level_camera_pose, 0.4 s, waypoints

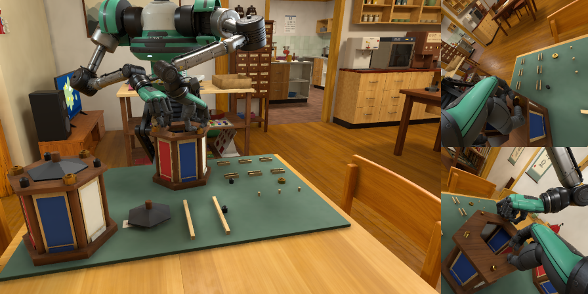R -192 255 952, 18 96 -19, 66 -26 -70, 14, tips 15 33 124, 24 62 125, 6 62 125, -10 40 66, -21 39 60. L -77 269 907, -1 100 0, -67 0 -74, 10, tips 21 -28 107, 18 -63 108, 7 -45 63, -10 -43 56, -22 -42 51. Base. Camera 468, 0 34 94, 100 0 0
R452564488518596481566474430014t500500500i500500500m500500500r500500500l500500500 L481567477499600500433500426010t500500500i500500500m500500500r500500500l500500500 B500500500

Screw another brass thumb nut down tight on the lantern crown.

R452564488518596481566474430028t499485502l499500500 L481568476499600501431500428000t495486493i504517490
